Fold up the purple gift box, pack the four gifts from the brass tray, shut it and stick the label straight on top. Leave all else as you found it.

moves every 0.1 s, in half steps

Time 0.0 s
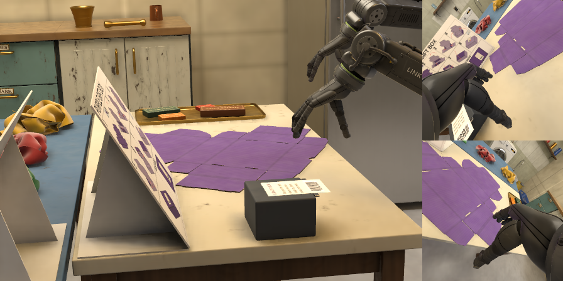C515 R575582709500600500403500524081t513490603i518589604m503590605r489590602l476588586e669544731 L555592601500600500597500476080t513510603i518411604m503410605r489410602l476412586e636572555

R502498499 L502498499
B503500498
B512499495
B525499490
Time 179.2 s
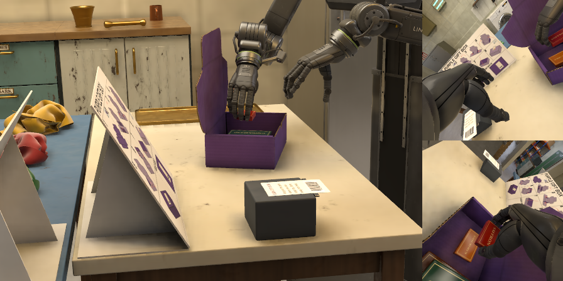C515 R519596669493600501480500402050t512507605i517569605m503570605r489570602l477565592e535567764 L550575617483599498598517511070t512502604i517419605m503419606r490419602l477419589e652549631

R490554507497502486500e485492515
R489578508497502486500e494498514
R494582505
R500574504
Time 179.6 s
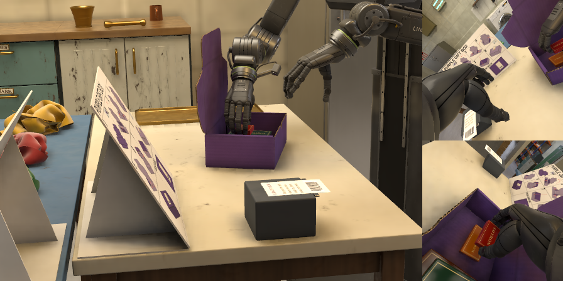C515 R518607670500600500479500402050t512507605i517569605m504570605r489570602l477565592e534567766 L549575617483599498598517511070t512502604i517419605m503419606r490419602l477419589e652548631

R502562504t500516498i500490499m500495499
R501546502t500506500i500497500m500498500r500499500
R501534502t500499500i500501500m500501500r500501500l500501500
Rt500499500i500502500m500502500r500502500l500502500
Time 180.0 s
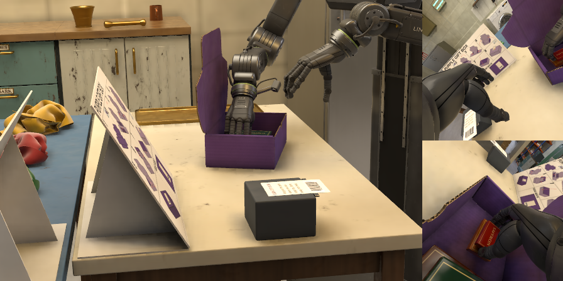C515 R518616670500600500479500402052t512505605i518570605m503570605r489570602l477565592e536568766 L550575617483599498598517511070t512502604i517419605m503419606r490419602l477419589e652548631

Rt500499500i500502500m500502500r500503500l500503500
Rt500498500i500502500m500503500r500503500l500503500
Rt500495500i500506500m500506500r500506500l500507500
R499500503t500494500i500507500m500507500r500507500l500510499
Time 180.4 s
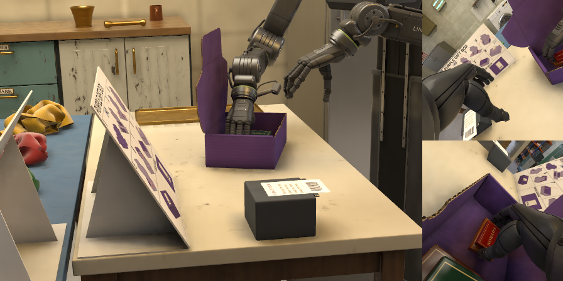C515 R518617670500600500479500402058t512503605i518573606m503574605r489574602l477570592e537568766 L550575617483599498598517511070t512502604i517419605m503419606r490419602l477419589e652548631

Rt500496500
Rl500504499
Rl500503499
Rr501500500
Rm500501500
R500498504
Rm500502500
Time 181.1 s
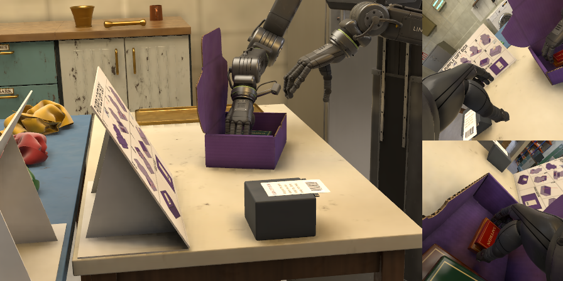C515 R518617670500600500479500402067t512499605i518579605m503579605r490580602l477580590e537568766 L550575617483599498598517511070t512502604i517419605m503419606r490419602l477419589e652548631

hold
Rm500500499
Rm500499500
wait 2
R501464502
R501428502
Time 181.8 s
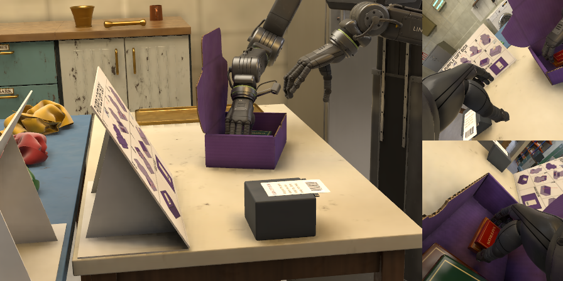C515 R518616670500600500479500402068t512499605i518579605m503579605r490580602l477580590e536568766 L550575617483599498598517511070t512502604i517419605m503419606r490419602l477419589e652548631

R501400502
R503394505500498500500t500502500i500498500m500497500r500497500l500498501
R513396520500490504500t500508500i500496500m500495500r500495500l500496502
R528404540501480511500t500510500i500496500m500495500r500495500
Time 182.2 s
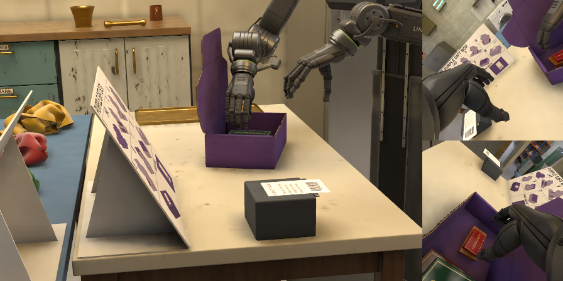C515 R518601670499600500480499402065t512500605i518578605m503578605r490578602l477579590e533566767 L550575617483599498598517511070t512502604i517419605m503419606r490419602l477419589e652548631

R542410559501470515500t500504500i500496500m500495500r500495500l500496501e457476547
R551412571501464520500t500504500i500496500m500495500r500495500l500495501e432454560
R553416576501460520500i500496500m500496500l500496500e413430562
R552422574503462519500t501504500i500499500m500499500e412418555
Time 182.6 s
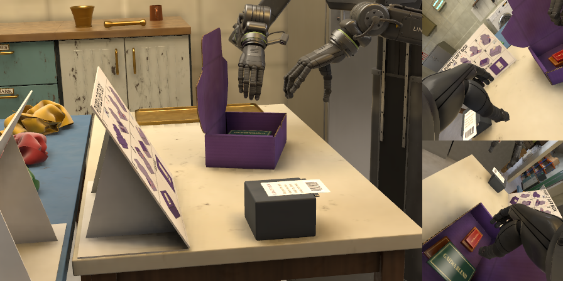C515 R526583681488599498499498400051t512508605i518572605m503571605r490571602l477572592e523560776 L550575617483599498598517511070t512502604i517419605m503419606r490419602l477419589e652549631

R538446555504472512500t501513499i500494500m500497500e438436537
R521472532t500501500i500499500m500499500e466462518
Rt500497500i500499500
hold
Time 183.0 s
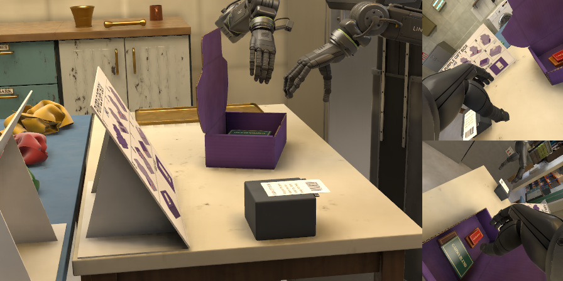C515 R530577688483598498512500401044t513512605i518569605m503569605r490571602l477571591e515551781 L550575617483599498598517511070t512502604i517419605m503419606r490419602l477419589e652548631

hold
hold
B500502498
B498508490
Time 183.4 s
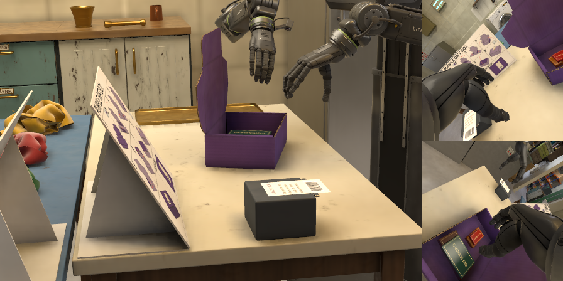C515 R530577688483599498511500401048t513509605i518569605m503569605r490571602l477571591e515551781 L549575617483599498598517511070t512502604i517419605m503419606r490419602l477419589e652548631

B496518479
B494528468
B493537458
B492544449
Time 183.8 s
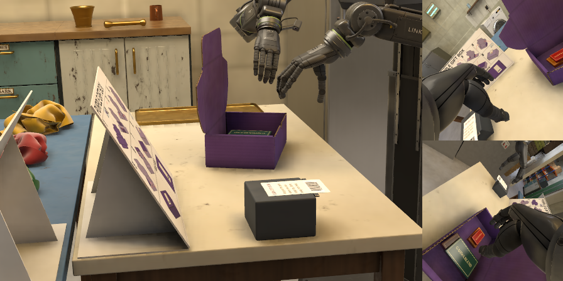C515 R534577687483599500501500400048t513509605i518569605m503569605r490571602l477571591e527551782 L546575615483599500599517500070t512502604i517419605m503419606r490419602l477419589e650548620

B491551441
B490557434
B490562428
B490565425
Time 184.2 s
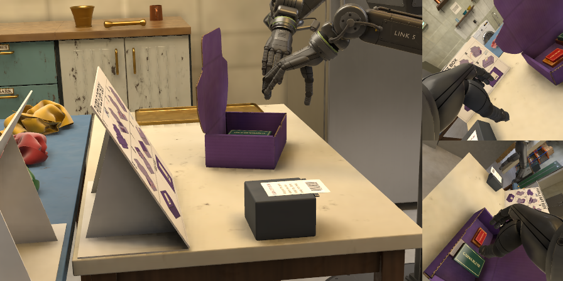C515 R541577685483599503481500402048t513509605i518569605m503569605r490571602l477571591e551551779 L538575612484599503597517480070t512502604i517419605m503419606r490419602l477419589e641548597

B489566423
B489566423
B489565425
B490563428
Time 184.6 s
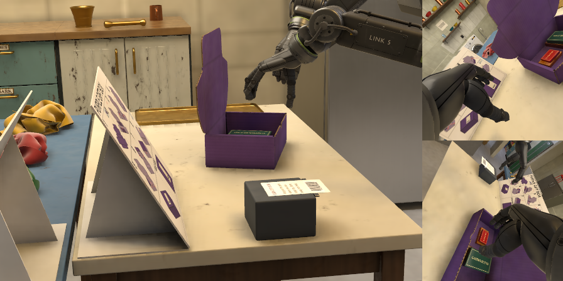C515 R548577680484599507459500409048t513509605i518569605m503569605r490571602l477571591e580551770 L529575610485599507590517459070t512502604i517419605m503419606r490419602l477419589e626549572

B490558432
B491553438
B492546447
B493539456
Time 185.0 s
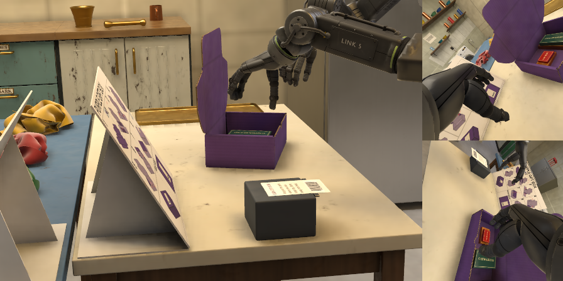C515 R552577676486599510444500417048t513509605i518569605m503569605r490571602l477571591e600551759 L521575610486599510581517444070t512502604i517419605m503419606r490419602l477419589e609549555

B494530465
B496521475
B498511487
hold
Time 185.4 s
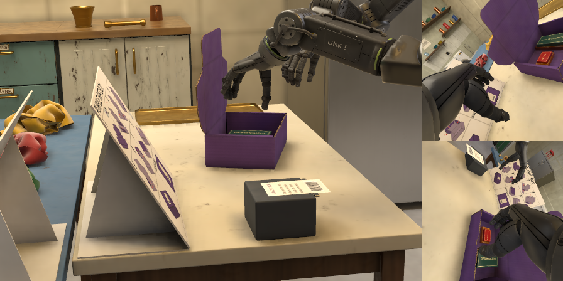C515 R554577674487599511439500421048t513509605i518569605m503569605r490571602l477571591e609551753 L518575611487599511578517439070t512502604i517419605m503419606r490419602l477419589e601549549

hold
hold
hold
hold
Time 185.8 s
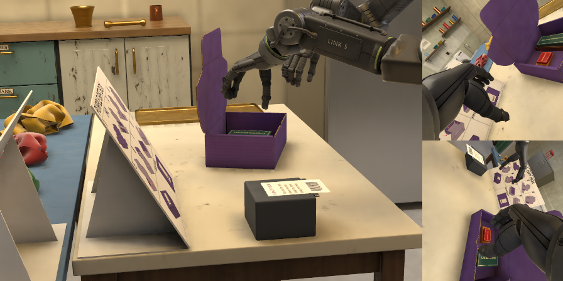C515 R554577675487599510439500421048t513509605i518569605m503569605r490571602l477571591e608551752 L518575611487599510578517439070t512502604i517419605m503419606r490419602l477419589e601548549

R491486505505496509500e489482510 L499500507498512510500t500494500i500505500m500505500r500506500l500505502
R479474511508492520500e480466517 L496502518495524521500t500489500i500511500m500511500r500511500l500509502
R468464517512490527500e476462519 L493504526493534529500t500495501i500502501m500501500r500505500l500504502
R465462516513490529500 L493506526492536531500t501483499i500508500m500504499r500504500l500504501
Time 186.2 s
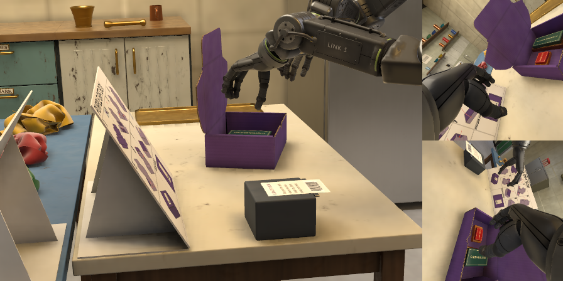C515 R550573676475596515442498418048t513509605i518569605m503569605r490570602l477571591e606547754 L517575614477597510566523429056t512494605i517425606m503425606r490427602l477425591e601548549

R465462516513490529500 L493506526494536532500t500498500i500503500m500504500r500502500l500502500
R467462515513490529500 L494506523494536532500i500500499m500505500r500503500
R467462515513490529500 L494506523493536531500t500503500i500499500m500501500
R467462515513490529500 L492506524492536531500t500502500i501501500m500501500
